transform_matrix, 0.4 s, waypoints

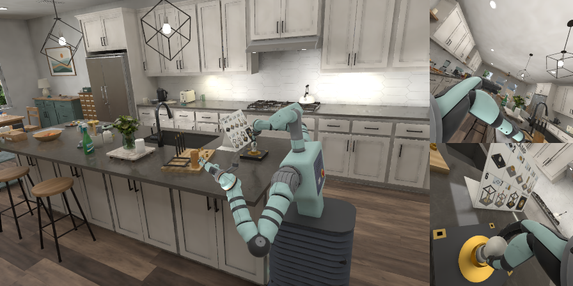R 497 -525 102, 1 2 -100, 50 -86 -1, 38, tips 15 16 104, 20 67 105, 6 67 105. L 442 246 261, 53 -84 -6, -78 -47 -42, 81, tips 13 10 103, 18 -89 104, 3 -89 105. Base. Camera -222 1365 786, 47 -83 -31, -88 -47 -6
right matrix: 0.864 0.504 0.007 0.497 0.503 -0.864 0.020 -0.525 0.016 -0.014 -1.000 0.102; gripper: 0.038; thumb: 0.015 0.016 0.104; index: 0.020 0.067 0.105; middle: 0.006 0.067 0.105
left matrix: -0.323 -0.781 0.534 0.442 -0.269 -0.466 -0.843 0.246 0.908 -0.416 -0.059 0.261; gripper: 0.081; thumb: 0.013 0.010 0.103; index: 0.018 -0.089 0.104; middle: 0.003 -0.089 0.105
base: 0.000 0.000 0.000

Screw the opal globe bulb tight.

right matrix: 0.999 0.041 0.006 0.497 0.041 -0.999 0.003 -0.526 0.006 -0.003 -1.000 0.101; thumb: 0.014 0.015 0.104; index: 0.020 0.068 0.105; middle: 0.006 0.068 0.105
left matrix: -0.324 -0.781 0.534 0.441 -0.269 -0.465 -0.843 0.246 0.907 -0.417 -0.060 0.261
